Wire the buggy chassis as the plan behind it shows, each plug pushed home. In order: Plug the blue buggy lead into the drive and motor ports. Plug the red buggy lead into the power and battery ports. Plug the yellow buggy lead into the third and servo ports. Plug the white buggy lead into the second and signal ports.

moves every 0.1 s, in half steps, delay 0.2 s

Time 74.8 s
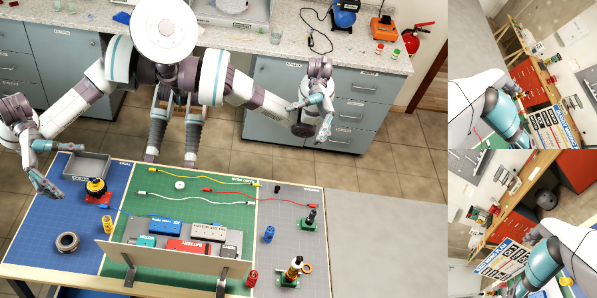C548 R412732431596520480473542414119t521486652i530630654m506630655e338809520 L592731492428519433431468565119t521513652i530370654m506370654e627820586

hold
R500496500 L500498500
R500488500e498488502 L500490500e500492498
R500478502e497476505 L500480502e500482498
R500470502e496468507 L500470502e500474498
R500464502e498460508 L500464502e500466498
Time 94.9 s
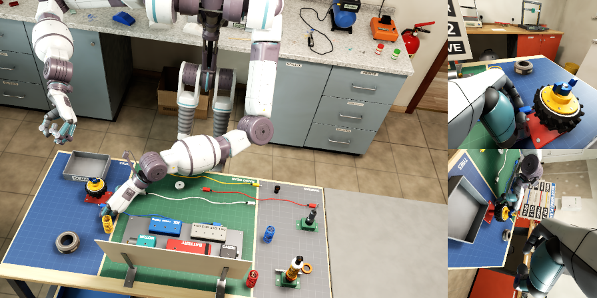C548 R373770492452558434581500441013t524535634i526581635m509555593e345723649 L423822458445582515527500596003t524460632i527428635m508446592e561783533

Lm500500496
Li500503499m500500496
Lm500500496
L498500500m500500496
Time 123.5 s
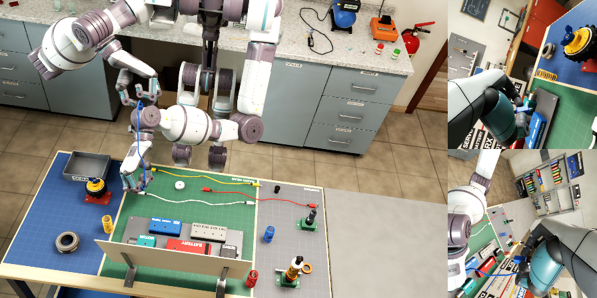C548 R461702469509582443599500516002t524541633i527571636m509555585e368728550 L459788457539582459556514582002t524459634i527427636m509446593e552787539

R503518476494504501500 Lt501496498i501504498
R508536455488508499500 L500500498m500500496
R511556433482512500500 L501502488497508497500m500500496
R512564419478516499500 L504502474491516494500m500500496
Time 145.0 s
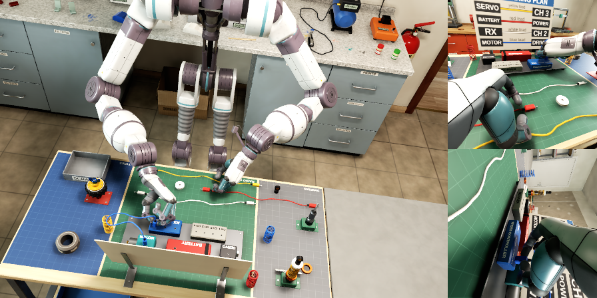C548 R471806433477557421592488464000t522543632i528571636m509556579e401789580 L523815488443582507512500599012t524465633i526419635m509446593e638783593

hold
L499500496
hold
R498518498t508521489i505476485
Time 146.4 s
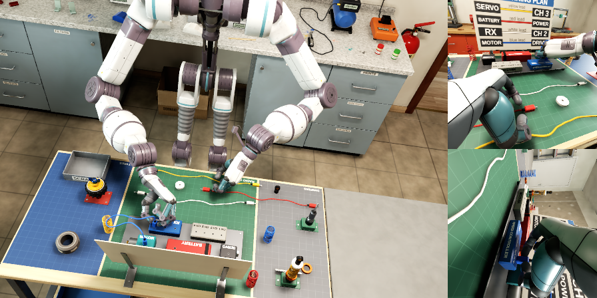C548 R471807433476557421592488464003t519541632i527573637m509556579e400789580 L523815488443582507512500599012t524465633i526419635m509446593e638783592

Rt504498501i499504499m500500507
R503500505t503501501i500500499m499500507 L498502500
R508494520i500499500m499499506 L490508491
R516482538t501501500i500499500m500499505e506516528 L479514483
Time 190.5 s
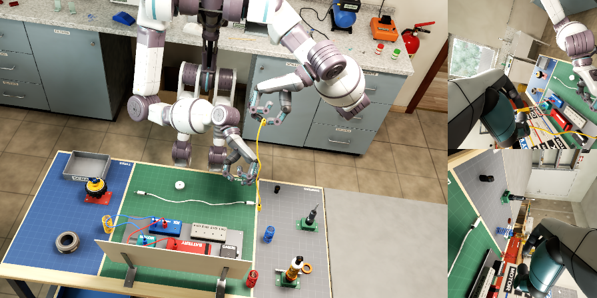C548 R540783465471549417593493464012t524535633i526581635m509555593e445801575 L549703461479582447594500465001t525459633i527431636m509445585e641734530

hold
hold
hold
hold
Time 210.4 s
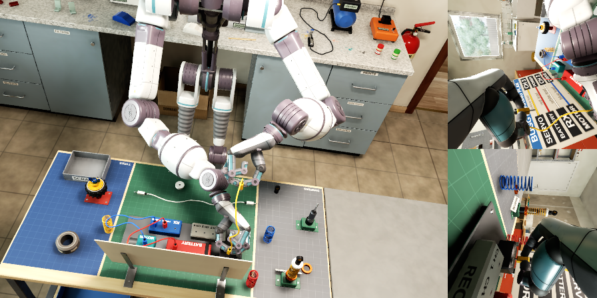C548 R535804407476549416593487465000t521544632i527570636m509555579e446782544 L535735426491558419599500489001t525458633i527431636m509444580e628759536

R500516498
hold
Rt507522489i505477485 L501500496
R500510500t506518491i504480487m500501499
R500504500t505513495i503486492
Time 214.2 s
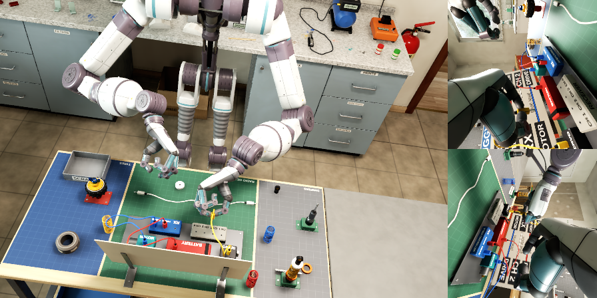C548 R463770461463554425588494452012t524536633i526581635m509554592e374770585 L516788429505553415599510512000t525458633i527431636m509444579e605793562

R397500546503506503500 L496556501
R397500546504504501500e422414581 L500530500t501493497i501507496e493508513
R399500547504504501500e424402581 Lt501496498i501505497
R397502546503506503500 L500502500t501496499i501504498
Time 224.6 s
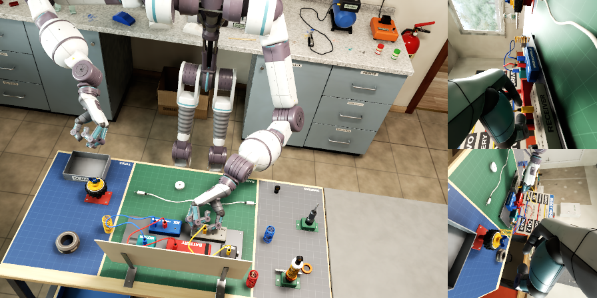C548 R402770489454558432583499444012t524536633i526581635m509554593e338706627 L514805428504556417597516516010t523463633i526421635m509445585e601796566

L499496512m500501505
L494488534
L491472555
L488454571e496518542
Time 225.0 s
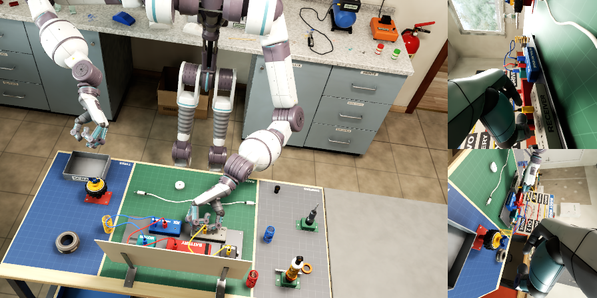C548 R402770489454558432583499444012t524536633i526581635m509554593e338706627 L514805429504556417597516516009t524462633i526421635m509446592e601796567

L481446574505498503500t500502500i499498500e480522543
L472452569514492511500e454528539
L463466553521486517500t500502500i500498500
L459488538526482520500
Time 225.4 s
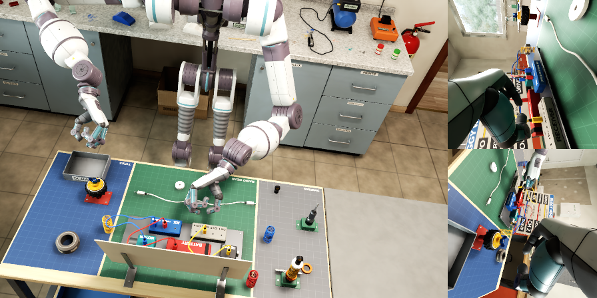C548 R402770489454558432583499444012t524536633i526581635m509554592e338706627 L511796442504557418597517516009t524463633i526421635m508446593e600800575

L459498526528480523500
L460504522528480523500e437514508
L460502522526482522500e471502491
L460500522526482522500e492496480
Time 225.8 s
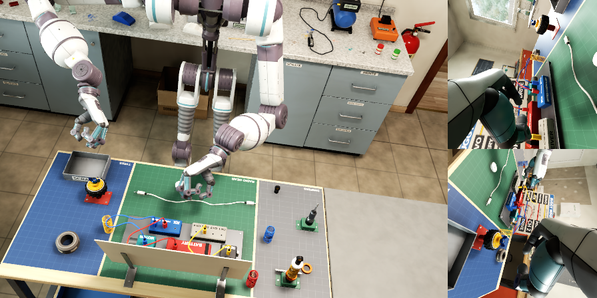C548 R402770489454558432583499444012t524536633i526581635m509554593e338707627 L502793452503572431590527533012t524464633i526419635m508446593e582806580

L462504522527482525500e499494477
L463502520527482525500e501494476
L461502520526482522500e504492474
L462502522526482522500e497494479
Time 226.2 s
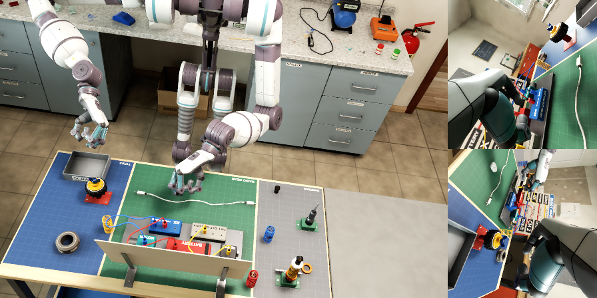C548 R402770489454558432583499444012t524536633i526581635m509554592e338707627 L495793457499583444581533548012t524464633i526419635m508446593e581805577

L462502522528482523500e487496485
L462504522527484525500e491496484
L463504520527482525500e503492478
L465506521528482523500e510490476
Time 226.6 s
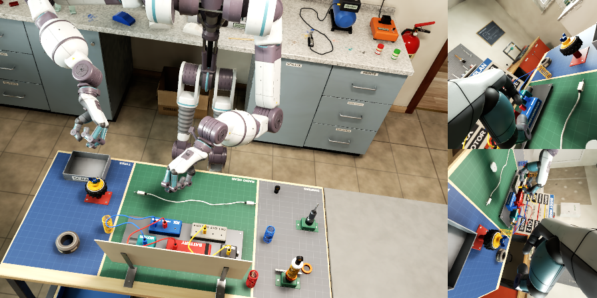C548 R402770489454558432583499444012t524536633i526581635m509554592e338706627 L485794463490592463566534567012t524464633i526419635m508446593e579804572

L465502519526482522500e498494483
L462504522525482524500e494496488
L462508524527482525500e501494486
L464504523528484523500e502492484
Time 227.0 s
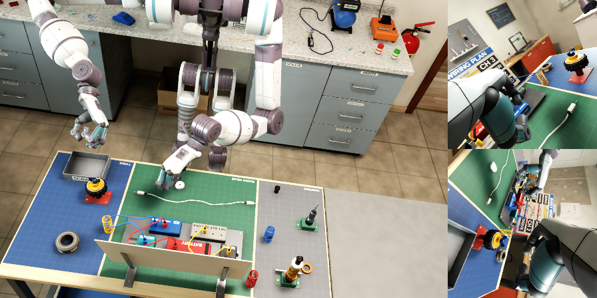C548 R402770489454558432583499444012t524536633i526581635m509554592e338707627 L478795468478595479551530581012t524464633i526419635m508446593e579803568

L465506521528484523500e496496491
L464508523527482525500e493500496
L465512521525482524500e494502501
L466518521526482522500e495502503
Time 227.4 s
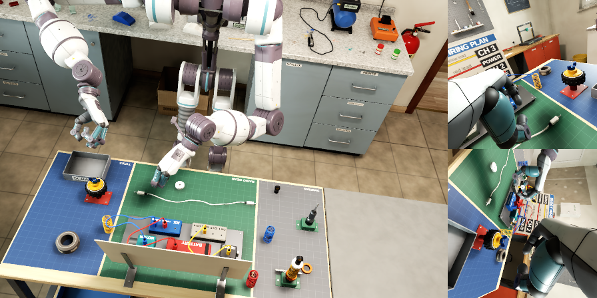C548 R402770489454558432583499444012t524536633i526581635m509554593e338707627 L470796473466594492537521590012t524464633i526419635m508446593e579802566

L469536520526482522500e502504509
L474560517524484522500e511506517
L483574511519488517500e510510529
L493572505512492511500e503510531
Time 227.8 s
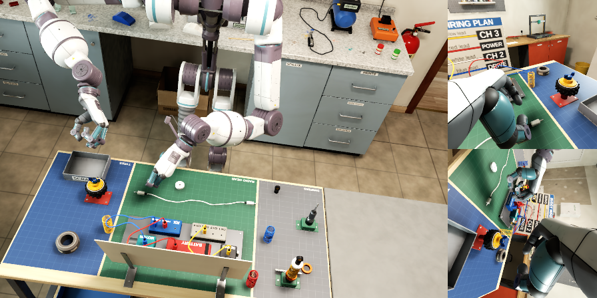C548 R402770489454558432583499444012t524536633i526581635m509554593e338706627 L462802478449586505520506598012t524464633i526419635m508446593e579803568

L500554502
L502530502502498502500
hold
hold
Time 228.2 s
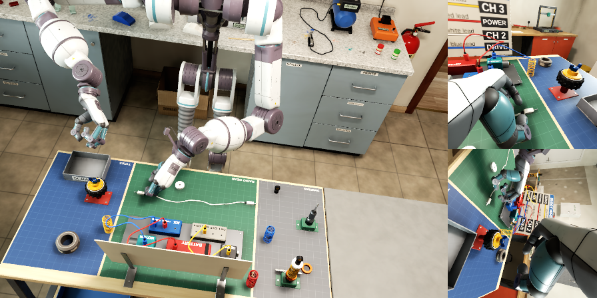C548 R402770489454558432583499444012t524536633i526581635m509554593e338706627 L460815479443582509515500599012t524464633i526419635m508446593e579804573

hold
L490508491
L477514484e496492472
L471518481e504484458
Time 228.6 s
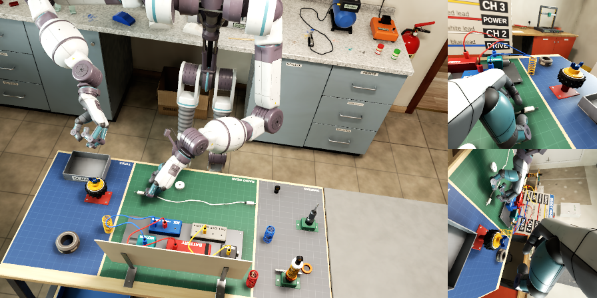C548 R402770489454558432583499444012t524536633i526581635m509554593e338707627 L460815479443582509515500599012t524464633i526419635m508446593e579804573

L476518480e499486467
L483520486
L489522495
L494522499
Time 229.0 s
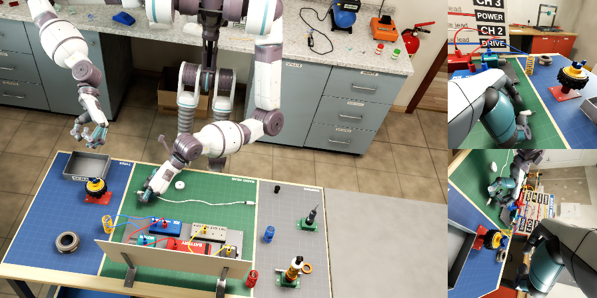C548 R402770489454558432583499444012t524536633i526581635m509554592e338707627 L454819475443582509515500599012t524464633i526419635m508446593e578802566

L496518499
L498512500
hold
Lt500499501i500502500
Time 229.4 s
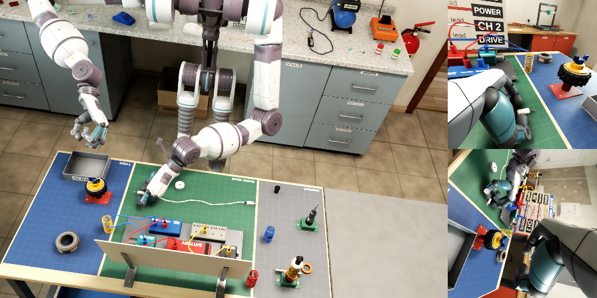C548 R402770489454558432583499444012t524536633i526581635m509554592e338707627 L453823475443582509515500599012t524464633i526419635m508446593e577802567

Lt499496501i500505500
hold
Lt499497500i500505500
Li501505500
Li501505500
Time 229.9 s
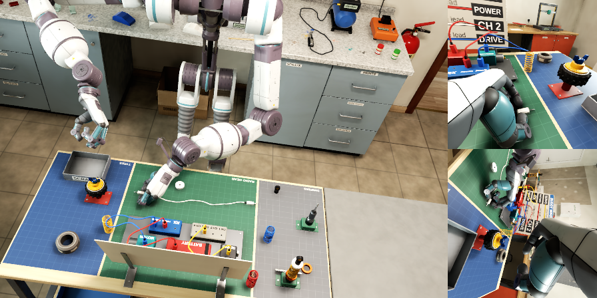C548 R402770489454558432583499444012t524536633i526581635m509554593e338707627 L453823475443582509515500599007t525462633i526423635m508446593e577802567

Lt499497500i500505500
Lt499496500i500505500
Li500505500
Lt499500500i500501499m500500499
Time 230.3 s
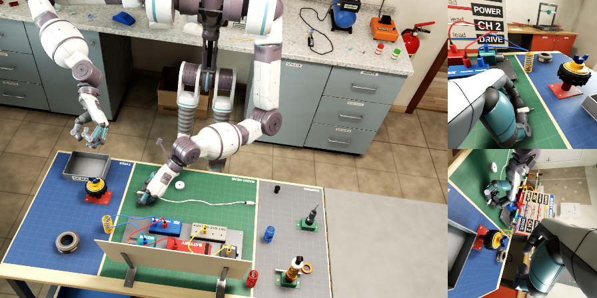C548 R402770489454558432583499444012t524536633i526581635m509554592e338707627 L453823475443582509515500599002t525460633i527429636m508446593e577802567

Lt500498499i501503498m500500496
hold
Lt500496499i501504498m500500496
Lm500500496
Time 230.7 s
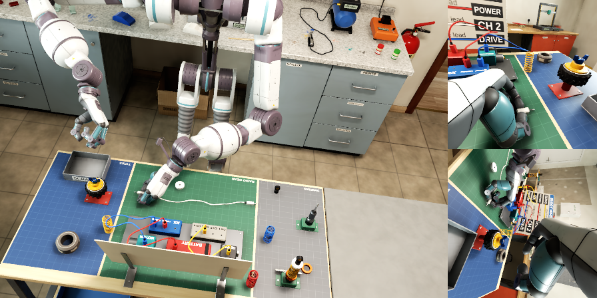C548 R402770489454558432583499444012t524536633i526581635m509554592e338707627 L453823475443582509515500599001t525459633i527430636m508446591e577802567

Lm500500496
Lm500500496
hold
Lm500500497
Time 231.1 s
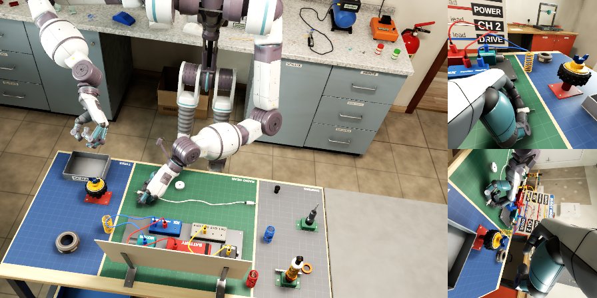C548 R402770489454558432583499444012t524536633i526581635m509554592e338707627 L453823475443582509515500599000t525459633i528431636m508446586e577802567

L500496498
L502484498m500499498
L502464500498504498500
L504446501497508495500t500498500i500502499m500500501
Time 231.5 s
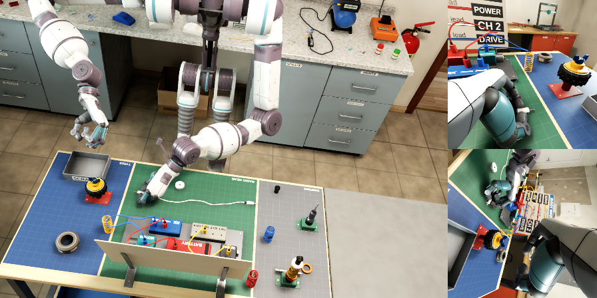C548 R402770489454558432583499444012t524536633i526581635m509554592e338707627 L453822475443582509515500599000t525459633i528431636m508445582e577802567

L512422503494514492500m500501502
L520406503491522488500m500501503
L530404505489528485500e548456427
L540416505487530485500t500497499e558448427
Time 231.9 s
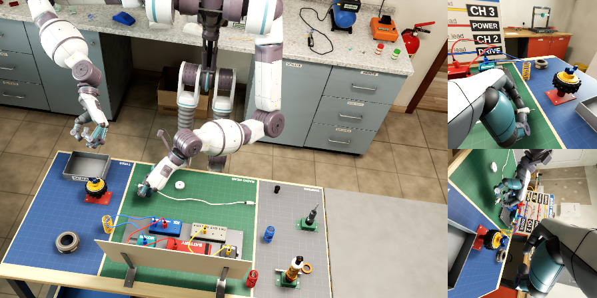C548 R402770489454558432583499444012t524536633i526581635m509554593e338707627 L455809475447584509522503598001t524459633i527430636m508446583e579800562

L548426507488532483500i501503499e562448434
L552426506486534482500t501496498i501504498m500499499
L554428508485534484500m500499498
L555430509487534485500m500499498
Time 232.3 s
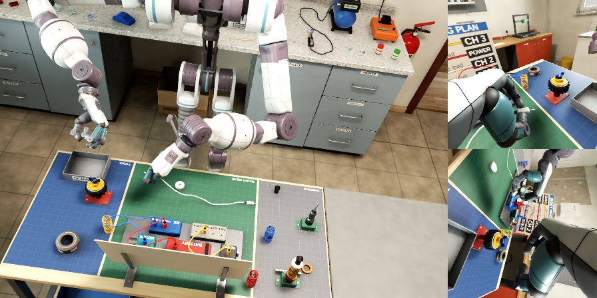C548 R402770489454558432583499444012t524536633i526581635m509554593e338707627 L464792476460591510542508590000t524459633i528430636m508446584e589791548

L557432509487534487500m500500498
L557434509485534486500
L557434511485534486500
L557432509485534486500
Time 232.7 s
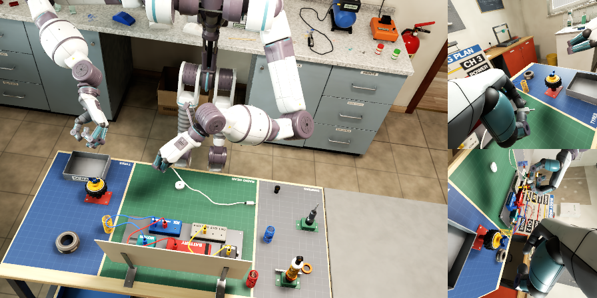C548 R402770489454558432583499444012t524536633i526581635m509554593e338706627 L478777478473596507566513574000t525458633i528431636m508445582e605776537

L559432509486534489500
L559434509486534489500
L559434509484534490500
L557434511484534490500
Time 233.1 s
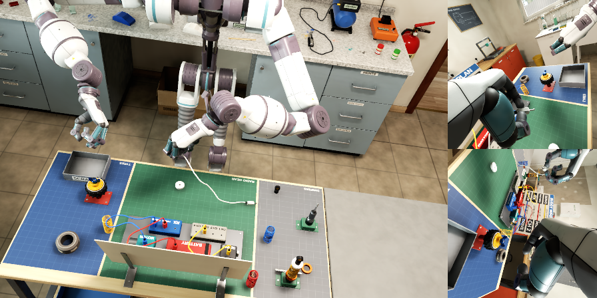C548 R402770489454558432583499444012t524536633i526581635m509554592e338706627 L489765480482598502581514557000t525458633i528431636m508445581e613767532

L557432511484534490500
R504500499 L557432509484534490500
R528504496 L557434509483534492500
R556506490 L559434511483532494500
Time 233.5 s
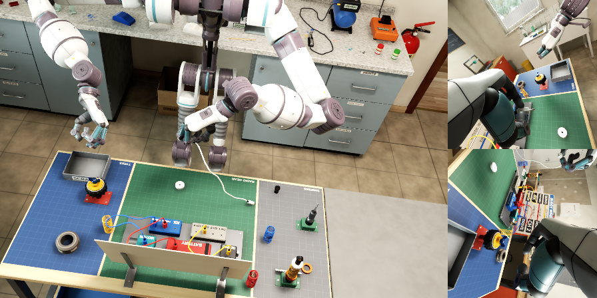C548 R402770489454558432583499444012t524536633i526581635m509554593e338707627 L502749482489599491594514531000t525458633i528431636m508445581e626752529

R579508477498502502500 L557436509481532494500
R592508466 L558436507483532494500
R602510460496500501500 L556436505482534496500
R604508456 L557434501482534496500
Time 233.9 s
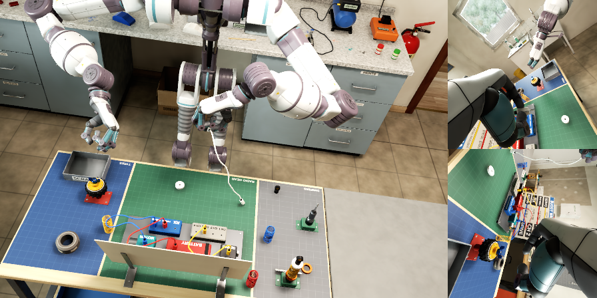C548 R414771486454557432582499443012t524536633i526581635m509554593e342726624 L513737483490598481599513510000t525458633i528431636m508445581e633745530

R606512459496502499500 L557436494480534497500
R606510459 L554436488480532497500
R608512467496502499500 L552440477482532498500
R609510474496500501500e588582428 L546442469482530500500
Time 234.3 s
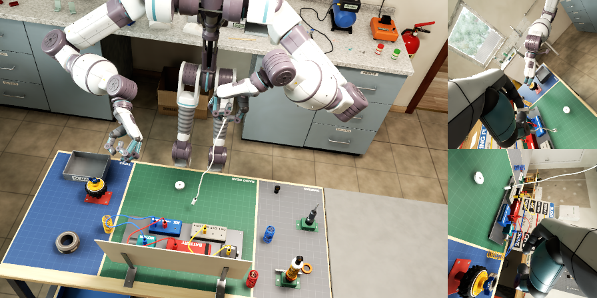C548 R436773477453556431582498443012t524536633i526581635m509554593e357756608 L524724482485594470598510485000t525458633i528431636m508445581e640737531

R611512482 L538452461482528500500
R611510489496500501500 L529458455482526500500
R612512493 L523466454484524500500t501497499
R612512493496502499500 L518472457485522501500t501496499
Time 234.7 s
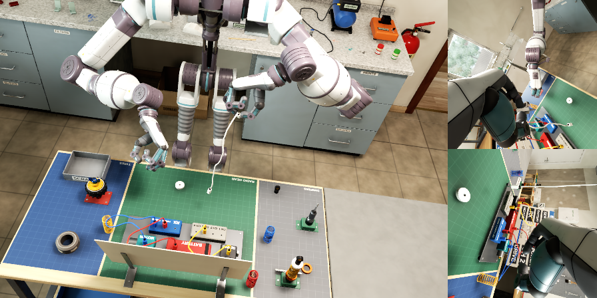C548 R462776471453554430582497442012t524536633i526581635m509554593e381778590 L533711474477589461592506460000t525458633i528431636m508445581e641731529

R612510493 L515474460487518501500
R614514495496500499500 L512480464489514502500t500497500i500503499
R612512495e597538463 L509484469489512502500t500498500m500500501
R612512495496500499500e596530465 L508488475490510500500m500500502
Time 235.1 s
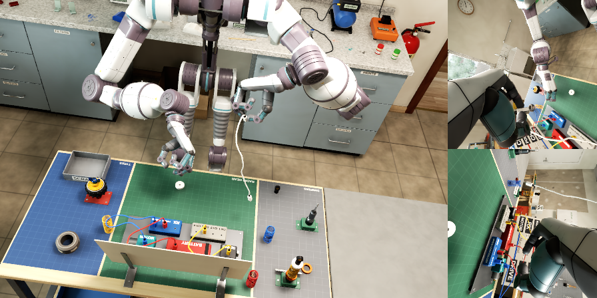C548 R486778470452552429581495442012t524536633i526581635m509554593e403791581 L536706465470585456585503447000t525458633i527430636m508445581e638729526

R612510495496500501500 L506492481494508501500m500500503
R613512497496500501500 L506492485496506501500
R613514497
R610512494496500499500e596514477 L500498498498500500500
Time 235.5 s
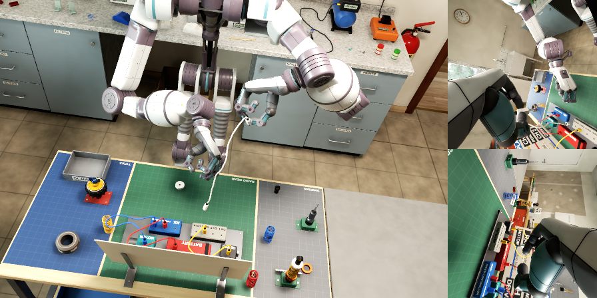C548 R509781469451550428581494441012t524536633i526581635m509554593e424797574 L538704461466582454581501442001t525459634i527430636m508445584e636729524

R594508493e579506477
R573508494e563504484
R542504495e537502492
Re511500496
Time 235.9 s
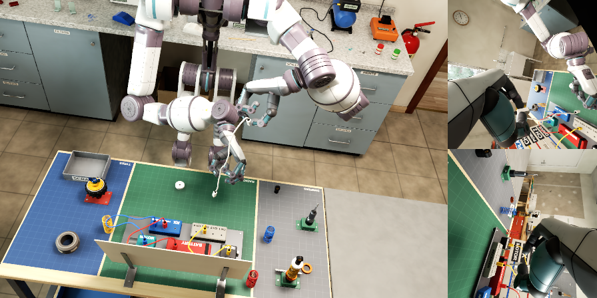C548 R528782467451549428580493441012t524536633i526581635m509554593e439799571 L538703460467582454581500442001t525459634i527430636m508445584e636729524

R500500500
hold
R500500500498500500500
hold
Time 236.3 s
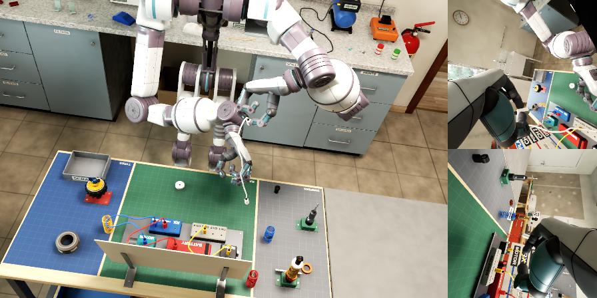C548 R531783467451549428581493441012t524536633i526581635m509554593e443799570 L537703460467582454581500442001t525459634i527430636m508445584e636729524

R500500500500500500500
L502500498
R500500500
hold
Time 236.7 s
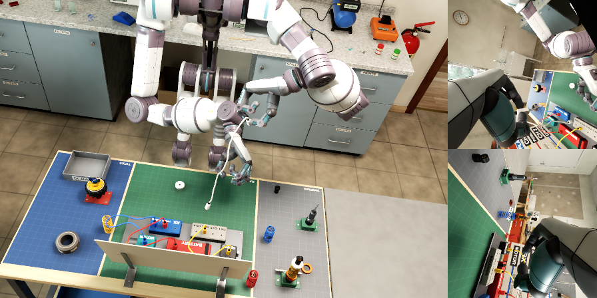C548 R531783467451549427581493441012t524536633i526581635m509554593e443799570 L538703460467582454581500442001t525459634i527430636m508445584e636729524

hold
hold
hold
hold
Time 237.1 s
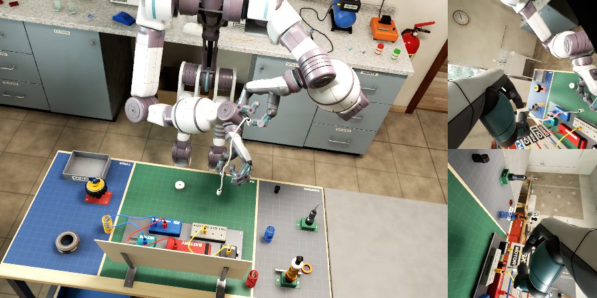C548 R532783467451549427581493441012t524536633i526581635m509554593e443799570 L538703460467582454581500442001t525459634i527430636m508445584e636729524

hold
hold
hold
hold
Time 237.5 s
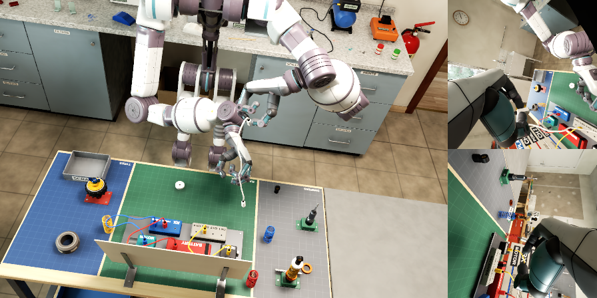C548 R532783467451549427581493441012t524536633i526581635m509554593e443799570 L538703460467582454581500442001t525459634i527430636m508445584e636729524

hold
hold
hold
hold
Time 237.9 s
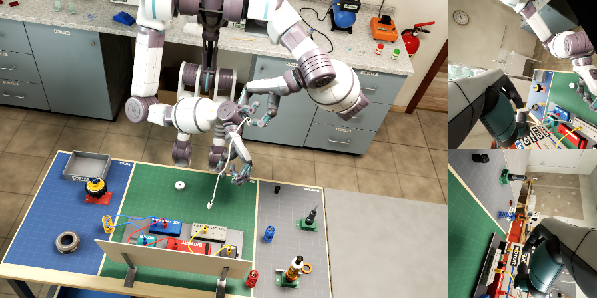C548 R532783467451549427581493441012t524536633i526581635m509554593e443799570 L538703460467582454581500442001t525459634i527430636m508445584e636729524

hold
hold
hold
hold
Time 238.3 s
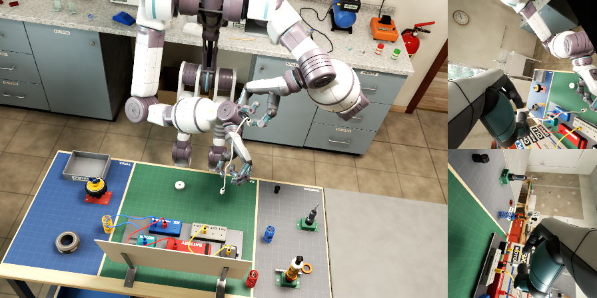C548 R532783467451549427581493441012t524536633i526581635m509554593e443799570 L538703460467582454581500442001t525459634i527430636m508445584e636729524

hold
hold
hold
hold
